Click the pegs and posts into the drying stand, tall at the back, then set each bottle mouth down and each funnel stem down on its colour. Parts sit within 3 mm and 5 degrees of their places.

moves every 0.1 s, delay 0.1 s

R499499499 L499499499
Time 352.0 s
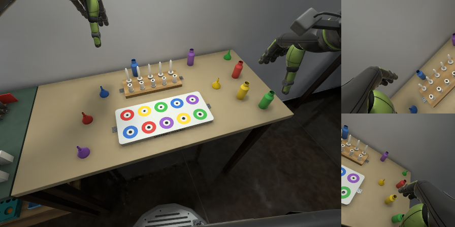C553 R570570335500600500490500600096t515488623i521606624m504606625r487607622l472604602e626559274 L452557366500600500510500400096t515512623i521394624m504394625r487393622l472396602e401539295

R499502499 L499502499
R499509499e500510500 L499509499e500510500
R499517498e500518500 L499517498e500518500
R499521498e500522500 L499522498e500523500
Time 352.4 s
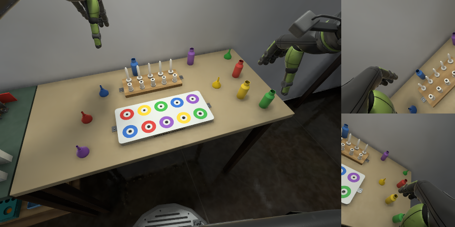C553 R570570335500600500490500600096t515488623i521606624m504606625r487607622l472604602e627558274 L452558366500600500510500400096t515512623i521394624m504394625r487393622l472396602e401538295

R500521499e500521500 L499521499e500522500
R500518499e499522502 L499518499e501520500
R499510499e498517504 L499511499e501514501
hold
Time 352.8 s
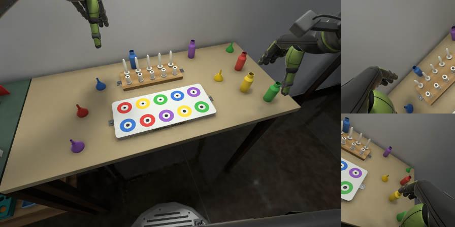C553 R570570335500600500490500600096t515488623i521606624m504606625r487607622l472604602e627558274 L452557366500600500510500401096t515512623i521394624m504394625r487393622l472396602e401538295

hold
hold
hold
hold
B501497503
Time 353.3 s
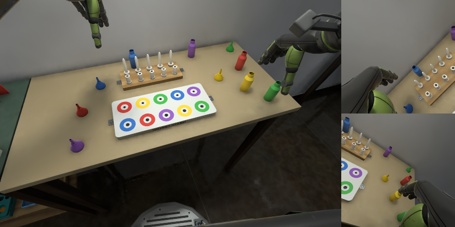C553 R570570335500600500490500600096t515488623i521606624m504606625r487607622l472604602e626560274 L452557366500600500510500401096t515512623i521394624m504394625r487393622l472396602e401540296

B506487512
B512473526
B517461537
B521454543
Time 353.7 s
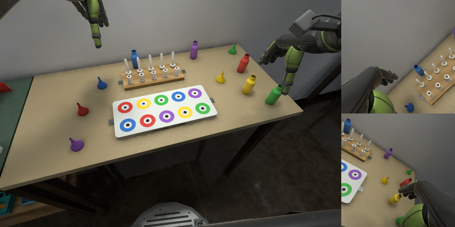C553 R570569335501600501490499600096t515488623i521606624m504606625r487607622l472604602e628560276 L453557366501600500510500401096t515512623i521394624m504394625r487393622l472396602e403540297

B521454542
B518460538
B513472527
B506486514
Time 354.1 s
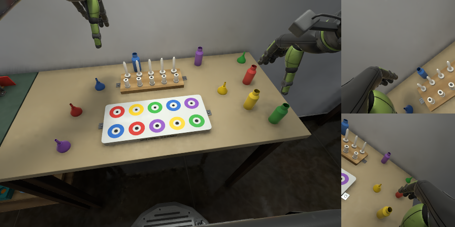C553 R569571335500600500490500600096t515488623i521606624m504606625r487607622l472604602e624560274 L452558366499600500510500401096t515512623i521394624m504394625r487393622l472396602e399540295

hold
hold
hold
hold
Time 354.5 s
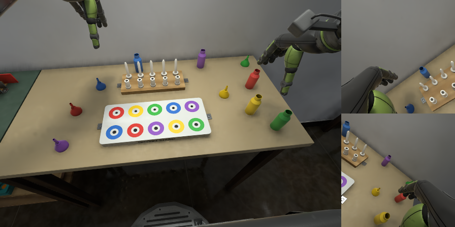C553 R569570334501600501490499600096t515488623i521606624m504606625r487607622l472604602e626560275 L452557365500600500510500401096t515512623i521394624m504394625r487393622l472396602e400540295

hold
hold
hold
hold
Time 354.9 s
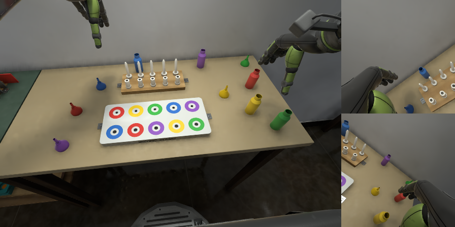C553 R570570335500600500490500600096t515488623i521606624m504606625r487607622l472604602e626560274 L452558366500600500510500400096t515512623i521394624m504394625r487393622l472396602e401540296

L499499498
L500499499e505510505
Le508520508
Le509521508
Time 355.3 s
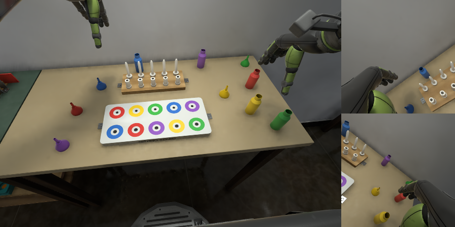C553 R570570335501600500490500600096t515488623i521606624m504606625r487607622l472604602e626560274 L453557366500600500510500400096t515512623i521394624m504394625r487393622l472396602e402542297

Le509518507
Le510517508
hold
hold
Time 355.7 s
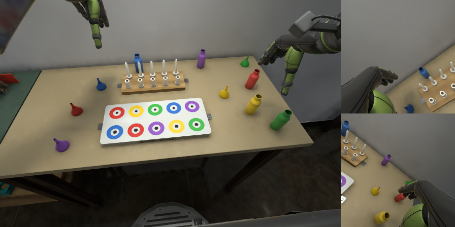C553 R570570335501600500490500600096t515488623i521606624m504606625r487607622l472604602e626560274 L453558366500600500510500400096t515512623i521394624m504394625r487393622l472396602e406550299

hold
R499499499
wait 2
R498499499500500501500
R494500498499500503500
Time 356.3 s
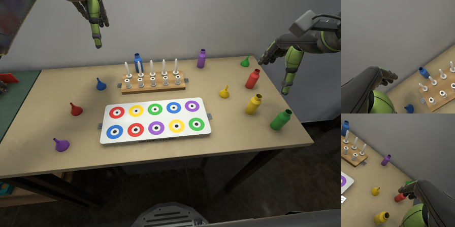C553 R570570335500600500490500600096t515488623i521606624m504606625r487607622l472604602e626560274 L453558366500600500510500401096t515512623i521394624m504394625r487393622l472396602e406551300

R489501498498500506500
R483502497497499509500e498503503
R477502496495499512500e498501504
R471502495493500516500e497502505
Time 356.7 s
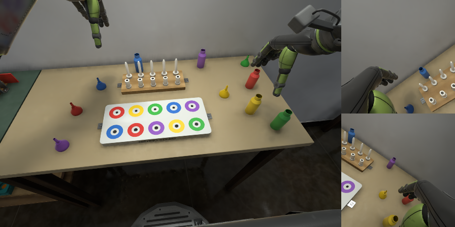C553 R564571334489599496489502599096t515488623i521606624m504606625r487607622l472604602e626561275 L452557366500600500510500401096t515512623i521394624m504394625r487393622l472396602e406551300

R466501493491501520500e497504505
R461500490488501523500e497504505
R458496488485502525500e495504507
R455491486481503527500e494505509
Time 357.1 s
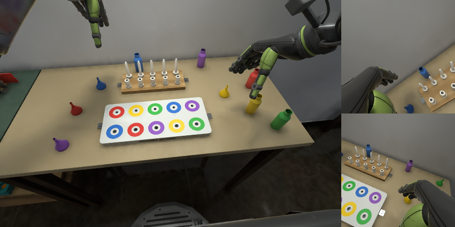C553 R547571331458589482488515598096t515488623i521606624m504606625r487607622l472604602e625562277 L452557366500600500510500401096t515512623i521394624m504394625r487393622l472396602e406551300

R454487485477505529500e494506509
R454482484473506531500e493507509
R456475485469507533500e493508508
R460470488464508533500e493509508
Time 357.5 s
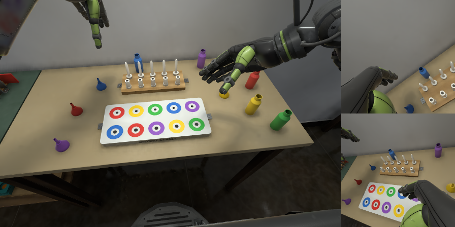C553 R525564324423549460482543588096t515488623i521606624m504606625r487607622l472604602e622565281 L453558366500600500510500401096t515512623i521394624m504394625r487393622l472396602e406551300

R464465493458508532500e492508510
R468462499452508532500e490509511
R474461508447508531500e491508510
R480464517443507529500e491507510
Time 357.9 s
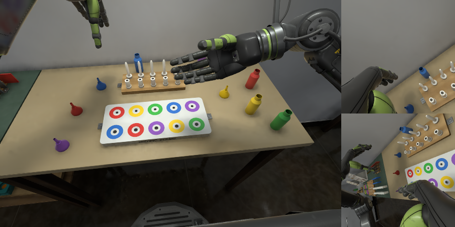C553 R510546323410477463460577550096t515488623i521606624m504606625r487607622l472604602e618568286 L452558366500600500510500401096t515512623i521394624m504394625r487393622l472396602e406551300

R485469527438507528500e488510511
R489478535435505526500e487511511
R491489540433503525500e488509510
R491500540433502523500e488507510
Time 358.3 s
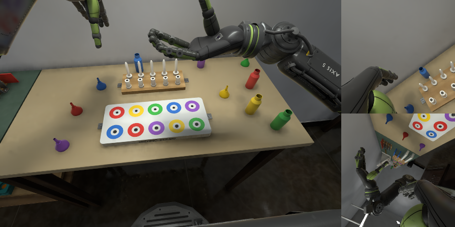C553 R505532339431430520427566481096t515488623i521606624m504606625r487607622l472604602e613572291 L453557366500600500510500401096t515512623i521394624m504394625r487393622l472396602e406551300

R491509539433501521500e489505510
R495512539437502520500
R503506539446508519500
R512501537454513518500
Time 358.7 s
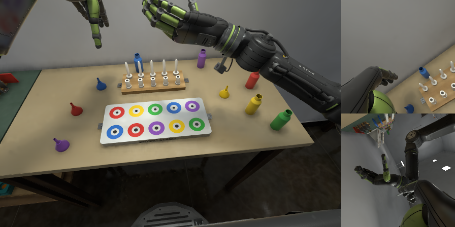C553 R504538360455463581413498451096t515488623i521606624m504606625r487607622l472604602e608574295 L453558366500600500510500401096t515512623i521394624m504394625r487393622l472396602e406551299

R517501531460514516500
R518505526462514515500
R517510519463513514500
R516515513463512513500
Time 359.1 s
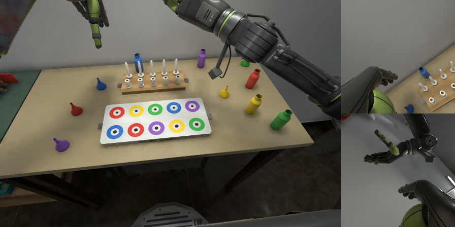C553 R512543374479512597413453486096t515488623i521606624m504606625r487607622l472604602e606572298 L453558366500600500510500401096t515512623i521394624m504394625r487393622l472396602e406551299

R514518506464512512500
R513520500465512511500e493498506
R511521494468512509500
R510522489469511507500
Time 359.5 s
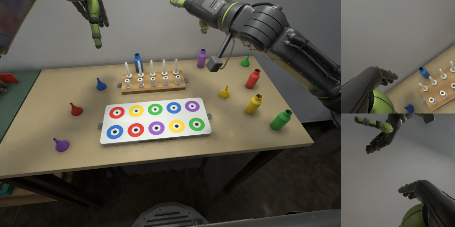C553 R519554375489558580425442532096t515488623i521606624m504606625r487607622l472604602e605570300 L453558366500600500510500401096t515512623i521394624m504394625r487393622l472396602e406551299

R509520485471511506500
R509518483472511504500
R508517480474509503500
R508515479477509502500
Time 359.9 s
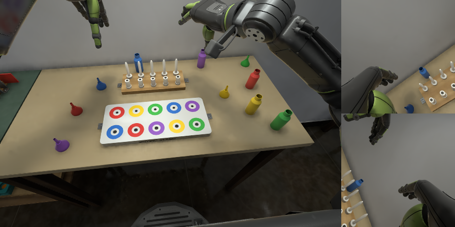C553 R523565367493587549439457566096t515488623i521606624m504606625r487607622l472604602e603568302 L453558366500600500510500401096t515512623i521394624m504394625r487393622l472396602e406551299

R508512479479508500500e496498504
R507510478481507499500e493500505
R506508479484507499500e495498504
R506506481486506499500e497497503
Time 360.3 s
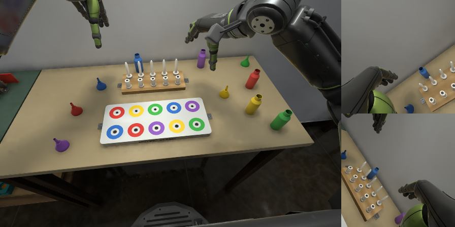C553 R527571357496598522448479583096t515488623i521606624m504606625r487607622l472604602e602567303 L453558366500600500510500401096t515512623i521394624m504394625r487393622l472396602e406551299

R507505483488505498500
R506503486490504498500
R504502488492503498500
R503501491494502499500
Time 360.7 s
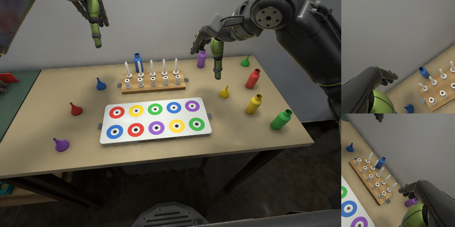C553 R530573349499600505455495589096t515488623i521606624m504606625r487607622l472604602e601566304 L453557366500600500510500401096t515512623i521394624m504394625r487393622l472396602e406550299

R502500494496501499500
R501499497498501499500
hold
hold
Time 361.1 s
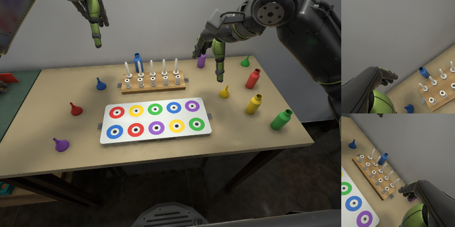C553 R530573347500600500457500590096t515488623i521606624m504606625r487607622l472604602e601565304 L453557366500600500510500401096t515512623i521394624m504394625r487393622l472396602e406550299

hold
hold
hold
R499498498
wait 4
Li498500500m500512501r500507501l500501500
Li496500500m500543488r500533498l502518507
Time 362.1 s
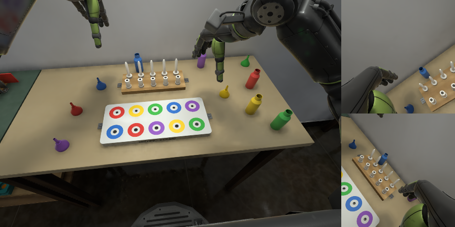C553 R530573347500600500457500590096t515488623i521606624m504606625r487607622l472604602e601565304 L453557366500600500510500401096t515512623i521394624m504394625r487393622l472396602e406550299

Li495500500m501559464r502562474l505549500
Lm502545454r502556453l507563475
Li498500500m502521465r503532452l505545455
Ll503517458
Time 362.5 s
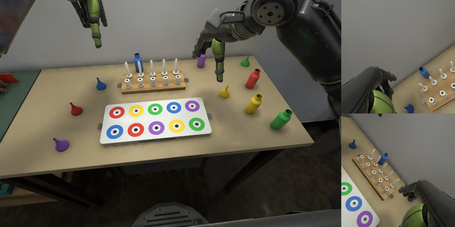C553 R530573347500600500457500590096t515488623i521606624m504606625r487607622l472604602e601565304 L453557366500600500510500401072t515512623i516396624m505454586r490458587l477455593e406550299

Lm501502493l500501479
Lm500500495l501500496
Rm500499500 Lr501500498l501500498
Ri498500500m500488501r500494501l500499501
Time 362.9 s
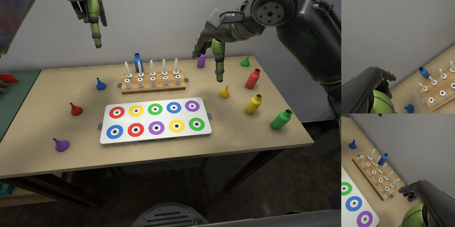C553 R530573347500600500457500590096t515488623i521606624m504606625r487607622l472604602e601565304 L453557366500600500510500401072t515512623i516395624m506456575r490461570l479462562e406550299

Ri496500500m500457488r500467498l502482507 Lr500500498
Ri495500500m501442464r502438474l505451500 Lr500500498
Rm502455454r502444453l507437474
Ri498500500m502479465r503468451l505456454
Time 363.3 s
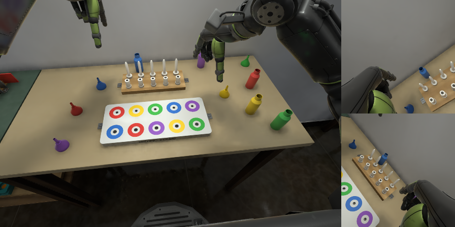C553 R530573347500600500457500590077t515488623i517605624m505554603r487557610l474569608e601565304 L453557366500600500510500401072t515512623i516395624m506456574r490461568l479461560e406550299

Rr502492471l503483458 Lr500499499
Rm501498493r500499491
Rm500500495r500500498l501500497 Lr500499499
R496501504500499500500t500510501i500490501r500501496l500500498 L500501501500502500500t500490501i500510501
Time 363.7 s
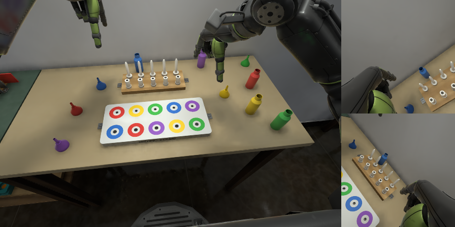C553 R530573347500600500457500590072t515488623i516605624m506543577r490539570l478539561e601565304 L453557366500600500510500401072t515512623i516395624m506456574r490460567l479461560e406550299

R489505514499498501500t500512501i500489501 L501506504500506499500t500488501i500511501
R481510526499496502500t500514501i500487501 L501513508500510498500t500487501i500513501
R474515535499494502500t500512500i500487500 L501519512499514498500t500488500i500513500
R470517539498494502500t500513500i500486500 L502521514499516498500t500487500i500514500
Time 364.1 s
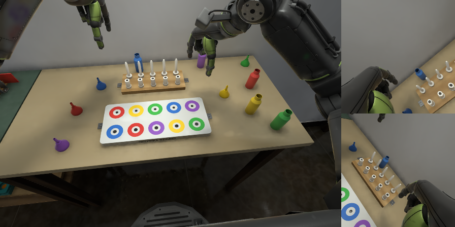C553 R524577356498600498452501588052t515501624i516592625m506544574r490540566l478539560e596566307 L453562369501600499498499400052t515499624i516408625m506456574r490460566l479462560e406553299

R469517541499494502500t500513500i500488500 L502521514500516497500t500487500i500512500
R469517541499493502500t500512500i500488500 L502521513500517497500t500488500i500512500
R470516541499493502500t500510500i500488500 L503521513500517498500t500489500i499512500
R471517540500494502500t500509500i500490500 L503521513500517498500t500491500i499510500
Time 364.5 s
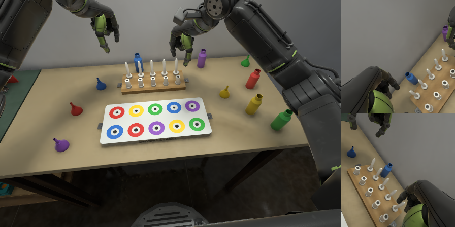C553 R511585374496600493443503582029t515516624i516576625m506544574r490540566l478539560e581568314 L454572375504600497473498404029t515484624i516424625m506456574r490460566l479462560e406559299

R471520539500494502500t500508500i500496500 L503521514499517497500t500492500i500505500
R476526533500495502500t500501500i500497500 L503521514499516497500t500499500i500503500l500499499
R485535520500497502500t501512497i501485496m500500498r500500498l501501498 L504521514500516498500t501487497i502516496m500500498r500500498l500499498
R494540509t500503499i500496499m500499500r500500499l501500500 L504522513500517498500t500497499i500504499m500501500r500500499l500500499
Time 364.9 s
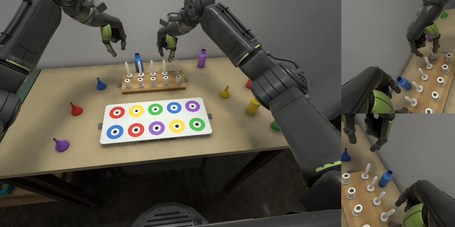C553 R500596390493599491436503577018t515523624i516569625m506544574r490540566l478539560e563567318 L456582381507600494449498414018t515477624i515432625m506456574r490460566l479461560e411562300

R500537503t501516496i501486496m500500498r500500498l501501498 L504526513500517498500t501485496i502513496m500500498r500500498l500500499
R502526500501500500500t500496501i499508502m500500501r500500501l500500501 L503531511500513498500t500504501i499492502m500500501r500500501l500500501
R501512498t499495502 L502536505500507499500
Ri499510503 L500537501500503500500t499508502
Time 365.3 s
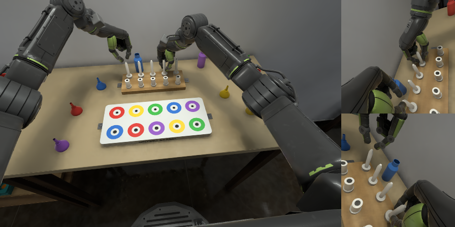C553 R499610391493599491436502576006t516532623i516561624m506544573r490540565l479539559e560573317 L457595387509599491432499427006t516468623i516439624m506457573r490460565l479461559e419564304

Ri499504501 L499532499
L500522499
L501509498
hold
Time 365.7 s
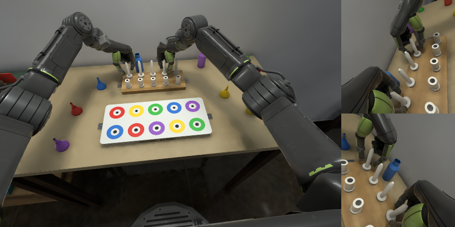C553 R499610391493599491436502577016t515525625i515568626m506544574r490540566l479539560e560574317 L457608387508599491430499428014t515474624i515433625m506457574r490460566l479461560e422570303

hold
L500499499
hold
hold
hold
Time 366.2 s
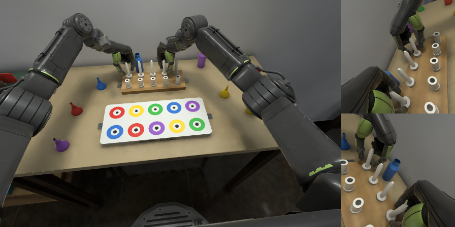C553 R499610391493599491436502577016t515525625i515568626m506544574r490540566l479539560e560574317 L457608387508599491430499428015t515474624i515433625m506457574r490460566l479461560e422570303

hold
L501497497
hold
hold
R500503499t500505500i500497500 L500505498501500500500t500498500i500502500
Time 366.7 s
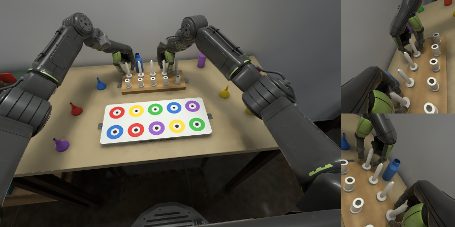C553 R499610391493599491436502577016t515525625i515568626m506544574r490540566l479539560e560574317 L457607387508599491430499428015t515474624i515433625m506457574r490460566l479461560e421570303

R500506498500499500500t500508500i500494500 L499510498t500496500i500504500
R501506498 L499509499i500504500
R501503499t500506500i500494500 L500503499t500496500i500505500
Rt500506500i501494500 Lt500497500i500505500
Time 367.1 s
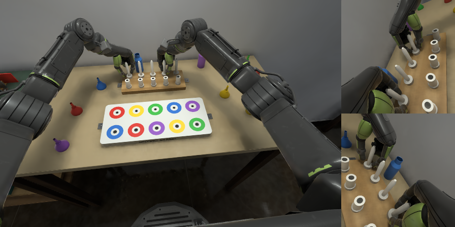C553 R499613391493599491435502576006t515532625i515563626m506544574r490540566l479539560e560575316 L457611387508599492430500428009t515471624i516436625m506457574r490460566l479461560e421572302

Rt500506500i501494500 Lt500497500i500505500
Rt500506499i501493499 L500499499t500497500i501505500
Rt500502499 Lt500497500i501505500
Rt501506498i501494498r500500499l500500499 L501499499t500497500i500502500
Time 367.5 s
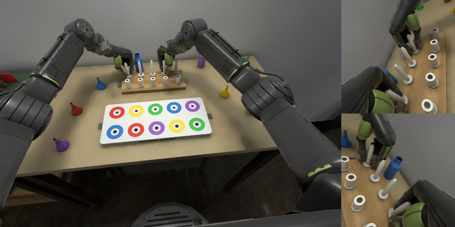C553 R499613391493599491435502576000t515536625i516558626m506544574r490540566l479539560e560575316 L457611387508599492430500428003t515467624i516442626m506457574r490460566l479461560e421572302

R500498499t501511497i501490497m500500497r500500497l500500497 L501498498t500497501i499500500
R500490498l501500497 L500490498t500498499i500505498
R501479498t501511497m500500497r500500497 L500479498t501494498i502510497m500500497r500500497l500500498
R502465496m500500497r500500497l501501498 L500465495501499500500t501493497l501500497
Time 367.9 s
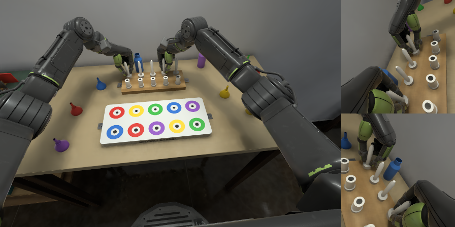C553 R499610391493599491435502576000t515537625i516558626m506544571r490540563l479539557e560574316 L457609387508599492431500428001t515466625i516443626m506457574r490460566l479461560e421572302

R502459491i502489496m500500497l501501498 L500461488500498500500t501492497m500500497
R504470477500500501500m500500497r500500497l500500498e519494500 L498473474500496500500m500500497r500500497l501499497e474500489
R507487464m500500497r500500497l500500498 L497488462500495500500m500500497
R509497455500500501500 L497498454500493499500t501492498i501508497m500500497r500500497l500500498
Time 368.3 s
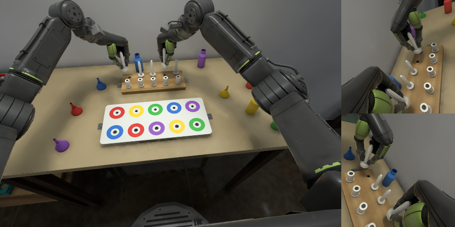C553 R501597384492599492435502576000t515537625i516558626m506544568r490540560l479540555e565570317 L456596379508599493434500425000t515466624i517444626m506456570r491460562l479460556e413570300

R510501450m500500497r500501497l500501498 L497501449500492499500m500500497r499500497l500500498
R511503448500500501500 L496503447500492499500
R511504448500500501500m500500497l500501498 L496503447500493499500m500500497r500499497l500500498
R511507449 L497505448500493499500
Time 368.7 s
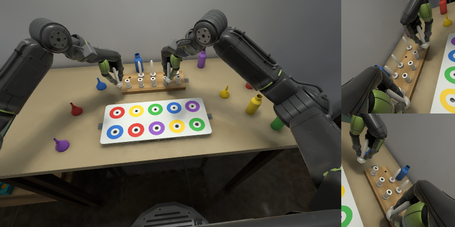C553 R504597363492599494436500577000t515537625i516558626m506544565r490541557l479541552e580578311 L455597358510599496443502418000t515466624i517445625m506456567r490460559l479460554e397578286

R510510452500500501500m500501498r499501499l500501499 L497508450500493499500m500500497r500499498l500499498
R508516463 L498515462500494499500
R505523479 L499522479
R502520492r500502499 L500520492499499499500m500499499r500499499l500499499
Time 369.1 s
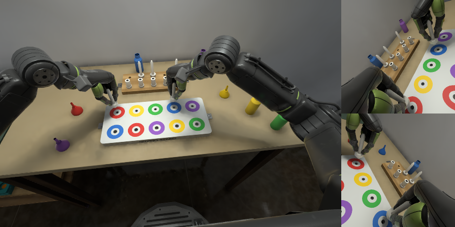C553 R508603346491599495436498577000t515537625i516558626m506545563r490542556l478542551e591584304 L453602340512599498451504413000t515466624i517445625m506456564r490459557l478459552e386582272

R501509498
hold
R500499498
hold
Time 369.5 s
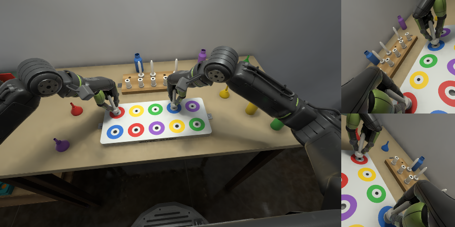C553 R508607345491599494436499577000t515537625i516558626m506545563r490543556l478542551e593587301 L453606339512599497452503412001t515466624i517445625m506455563r490458556l478458551e385584269

hold
hold
L500500500
hold
hold
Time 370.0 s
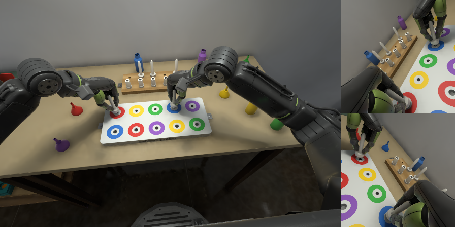C553 R508607345491599494436499577000t515537625i516558626m506545563r490543556l478542551e592587301 L453606339512599497452503412001t515466624i517445625m506455563r490458556l478458551e385584269

L501499499
R501500500 L501500501500500501500
R501501501501500499500 L502502503500500502500
R501503500
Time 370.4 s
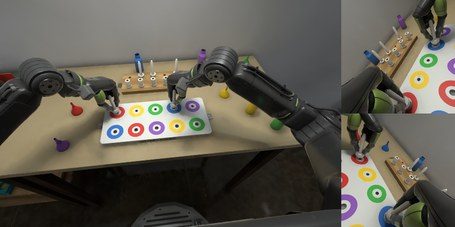C553 R508608345491599494436499577000t515537625i516558626m506545563r490543556l478542551e593587301 L453606340511599497452503412001t515466624i517445625m506455563r490458556l478458551e385584269

R501503500
R501504499 L500500499
R500504499 L500502499
L500504500
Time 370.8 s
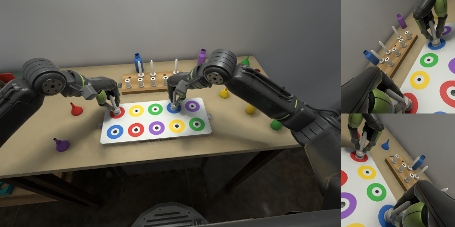C553 R508609345492600495436499577000t515537625i516558626m506545563r490543556l478542551e593587301 L453607340510599497452503412001t515466624i517445625m506455563r490458556l478458551e386584270

L500504500
L500503499
hold
hold
R500504499 L500504499
